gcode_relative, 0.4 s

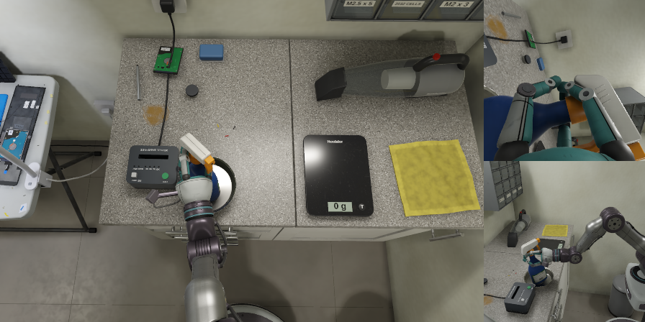R 640 125 178, 98 21 -1, 15 -64 76, 8, tips 0 -12 122, -4 -2 119, -13 7 122. Camera 379 6 894, 31 0 -95, 1 -100 0

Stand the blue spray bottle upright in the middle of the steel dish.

G91 G1 X-19.0 Y-4.9 Z-0.3 A1.8 B-6.5 C-0.2 S3.7
